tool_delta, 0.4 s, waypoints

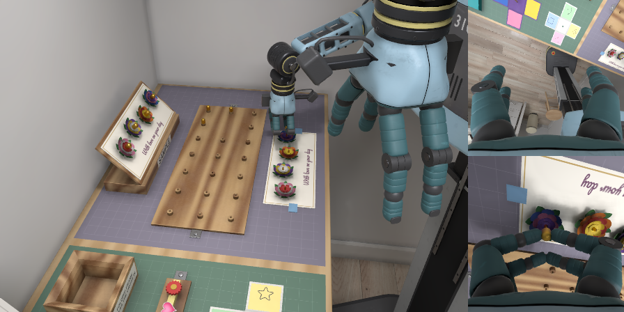R 112 696 975, 0 100 0, 5 0 -100, 8, tips 19 -12 109, 19 13 109, -19 6 108, -19 -6 108. L 138 275 338, 0 100 0, -20 0 98, 112, tips 19 66 131, 19 -66 131, -19 -66 131, -19 66 131. Base. Camera 715, -1 62 78, 100 2 0

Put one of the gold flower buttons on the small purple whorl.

R500499504500500500492t500503498i500496498m500498499r500502499 L500501500 B500500500
